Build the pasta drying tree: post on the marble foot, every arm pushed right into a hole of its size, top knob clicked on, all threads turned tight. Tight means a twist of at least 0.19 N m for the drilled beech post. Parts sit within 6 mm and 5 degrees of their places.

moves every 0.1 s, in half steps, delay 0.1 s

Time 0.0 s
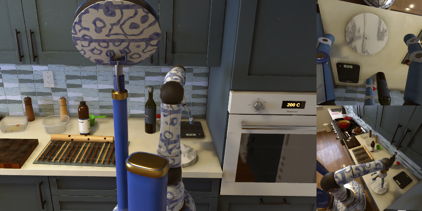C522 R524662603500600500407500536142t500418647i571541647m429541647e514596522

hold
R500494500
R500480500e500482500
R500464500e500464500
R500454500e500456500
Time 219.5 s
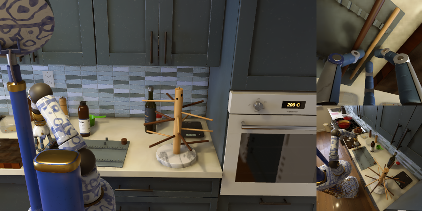C522 R342716614495600500400495505024t500480647i517510647m483510647e375610551

R499508502t500503500i498499500m503498500
Rt500504500i496497500m505497500
Rt500504500
Rt500505500i495497500m505497500
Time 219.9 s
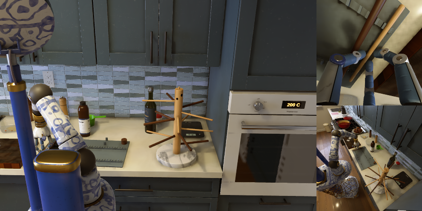C522 R342717614495600500400495505016t500485647i514508647m487508647e375610551

Rt500502500i495497500m505497500
Rt500499500i495497500m501499500
Ri495497499
Ri494496499m499500499
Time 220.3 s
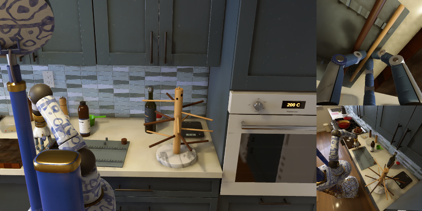C522 R342717614495600500400495505012t500483647i510506647m489507647e375610551

Ri494496499
hold
Rt500504498i497497497m504498498
R502500501t500507497i494495495m508495496
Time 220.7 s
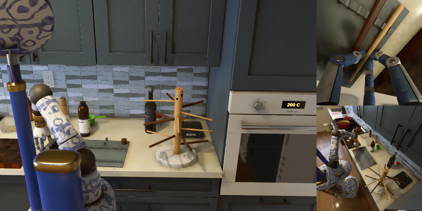C522 R342717614495600500400495505008t500484647i506505647m490506646e375610551

R502498501
R502492501
R500484500
R501470498m504497498
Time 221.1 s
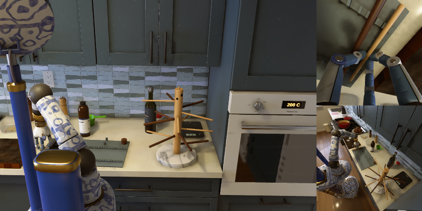C522 R342715614495600500400495505006t500484646i505505646m492505645e376609551

R503454499
R512432497500502500500
R527414492498504499500
R557414483499506497500e542454464
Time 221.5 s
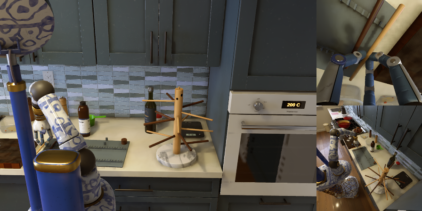C522 R344701613495600501400495506006t500484646i505505646m492505645e381603547

R585422476499506497500e554450456
R602430470498506495500
R609436469496508494500
R611440470496510494500
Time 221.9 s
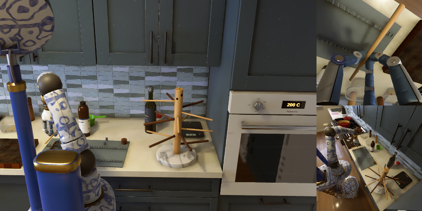C522 R364686608497600500401497511006t500484646i505505646m492505645e395592537

R614442469498510495500
R612442468498510495500
R612440468497510492500
R612440468495510491500
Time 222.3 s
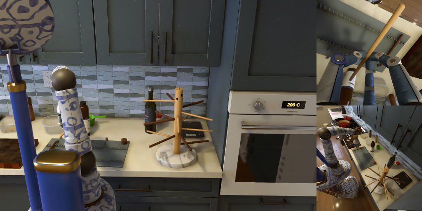C522 R388673601500600500402500518006t500484646i505505646m492505645e413586527

R614442469497510492500
R613442471496510494500
R614442469496510494500
R612444468497512492500e560502458
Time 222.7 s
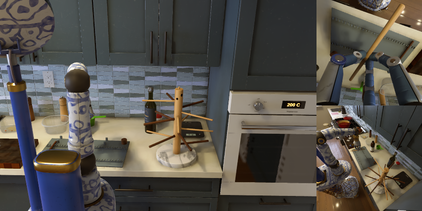C522 R412660595503600498403504525006t500484646i505505646m492505645e428584517

R615446467497512492500e556504461
R616448470497510492500
R618452469497510492500
R619456467497510492500
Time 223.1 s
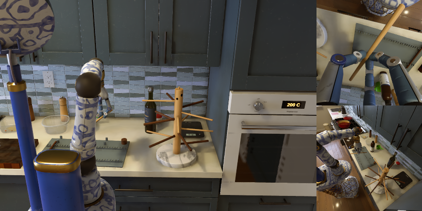C522 R437649588507600497406508533006t500484646i505505646m492505645e439586508

R619458467497510492500
R619460467496510494500e518506484
R621464468498508495500
R623468468499508493500
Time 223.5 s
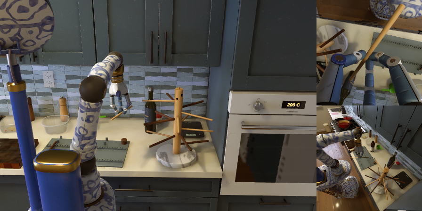C522 R462640581510599495408511539006t500484646i505505646m492505645e443587504

R624470467499508493500
R622472466498506495500
R622474466498504495500e503498528
R619474471e525504528
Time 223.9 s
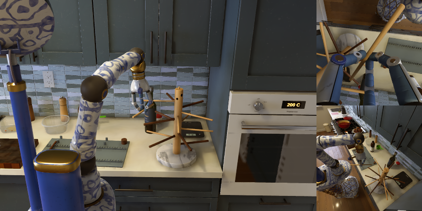C522 R488634573512599494411513543006t500484646i505505646m492505645e443587507

R612478479499502497500e556514522
R591492500
R567506521
R536508522
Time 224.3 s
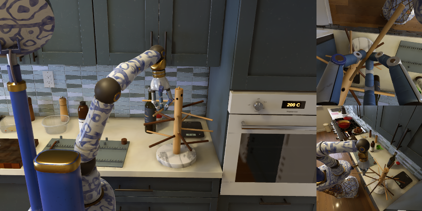C522 R508632573512599494411513544006t500484646i505505646m492505645e458591511

R513502510
hold
R502498501499500497500
hold
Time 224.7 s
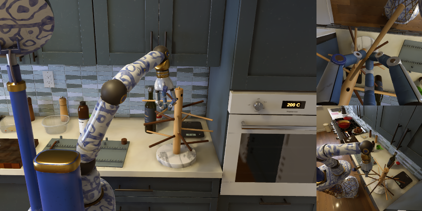C522 R510632574513599493411515544006t500484646i505505646m492505645e459592512

hold
R502490525
R505482548
R508488543
